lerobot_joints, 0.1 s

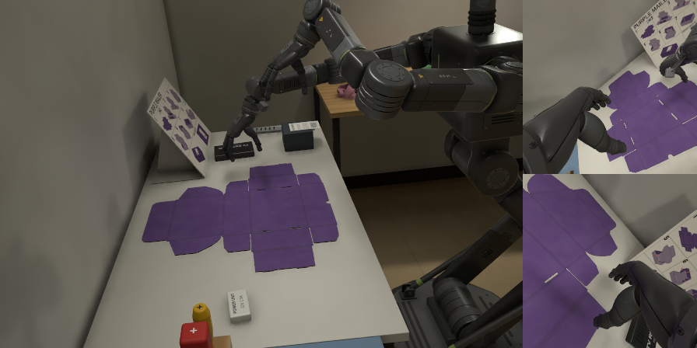R joints 76 29 -72 55 66 -63 13, 658 -225 890, -16 -3 -99, 96 22 -16, 83, tips 15 -2 124, 21 96 126, 4 96 125, -12 97 122, -28 98 106. L joints 100 18 -68 91 63 -102 64, 519 23 1163, -2 1 -100, -100 2 2, 83, tips 15 2 125, 21 -96 126, 4 -96 125, -12 -97 122, -28 -98 106. Torso joints 302. Base. Camera 584 1241 1546, 2 -89 -45, -99 3 -10
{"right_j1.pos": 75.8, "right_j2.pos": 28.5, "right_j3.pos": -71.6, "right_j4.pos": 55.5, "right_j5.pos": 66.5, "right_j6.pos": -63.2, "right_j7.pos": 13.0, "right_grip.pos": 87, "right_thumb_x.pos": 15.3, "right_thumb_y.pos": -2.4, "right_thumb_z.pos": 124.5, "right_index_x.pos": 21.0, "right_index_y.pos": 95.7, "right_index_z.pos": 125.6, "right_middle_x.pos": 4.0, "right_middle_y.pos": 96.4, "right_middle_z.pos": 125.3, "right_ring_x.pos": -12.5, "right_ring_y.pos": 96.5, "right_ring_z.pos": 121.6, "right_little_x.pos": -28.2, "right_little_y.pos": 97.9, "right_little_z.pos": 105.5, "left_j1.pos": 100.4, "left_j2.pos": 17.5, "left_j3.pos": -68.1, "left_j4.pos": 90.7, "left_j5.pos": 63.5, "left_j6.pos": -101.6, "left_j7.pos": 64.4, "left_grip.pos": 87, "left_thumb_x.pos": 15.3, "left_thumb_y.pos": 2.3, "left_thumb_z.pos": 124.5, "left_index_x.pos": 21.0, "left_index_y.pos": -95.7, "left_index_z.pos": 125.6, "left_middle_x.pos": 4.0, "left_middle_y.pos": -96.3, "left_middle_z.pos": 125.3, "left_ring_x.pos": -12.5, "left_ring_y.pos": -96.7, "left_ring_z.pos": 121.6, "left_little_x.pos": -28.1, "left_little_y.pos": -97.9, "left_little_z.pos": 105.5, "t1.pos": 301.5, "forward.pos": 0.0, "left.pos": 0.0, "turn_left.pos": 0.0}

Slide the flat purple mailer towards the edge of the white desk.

{"right_j1.pos": 73.0, "right_j2.pos": 27.9, "right_j3.pos": -72.1, "right_j4.pos": 54.0, "right_j5.pos": 65.6, "right_j6.pos": -59.7, "right_j7.pos": 12.6, "right_grip.pos": 67, "right_thumb_x.pos": 15.3, "right_thumb_y.pos": 8.9, "right_thumb_z.pos": 124.4, "right_index_x.pos": 21.0, "right_index_y.pos": 84.7, "right_index_z.pos": 125.6, "right_middle_x.pos": 4.0, "right_middle_y.pos": 84.6, "right_middle_z.pos": 125.3, "right_ring_x.pos": -12.5, "right_ring_y.pos": 84.7, "right_ring_z.pos": 121.6, "right_little_x.pos": -27.7, "right_little_y.pos": 92.6, "right_little_z.pos": 107.9, "left_j1.pos": 95.5, "left_j2.pos": 23.0, "left_j3.pos": -69.9, "left_j4.pos": 92.6, "left_j5.pos": 62.1, "left_j6.pos": -96.0, "left_j7.pos": 60.6, "left_grip.pos": 67, "left_thumb_x.pos": 15.3, "left_thumb_y.pos": -9.0, "left_thumb_z.pos": 124.5, "left_index_x.pos": 21.0, "left_index_y.pos": -84.7, "left_index_z.pos": 125.6, "left_middle_x.pos": 4.0, "left_middle_y.pos": -84.4, "left_middle_z.pos": 125.3, "left_ring_x.pos": -12.5, "left_ring_y.pos": -84.8, "left_ring_z.pos": 121.6, "left_little_x.pos": -27.6, "left_little_y.pos": -92.6, "left_little_z.pos": 107.9, "t1.pos": 302.3, "forward.pos": 0.0, "left.pos": -0.1, "turn_left.pos": 0.0}
